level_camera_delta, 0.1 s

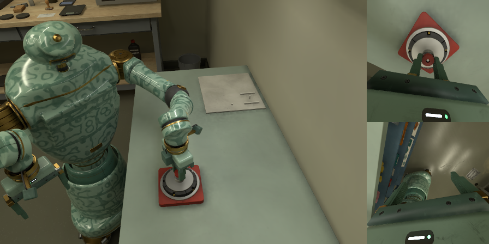R -404 617 385, 0 100 0, -68 0 -73, 110. L -41 668 501, 0 100 0, 51 0 -86, 28. Base. Camera 748, -3 67 74, 100 4 0

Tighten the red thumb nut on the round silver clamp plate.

R500500500 L501499500500500499490 B500500500
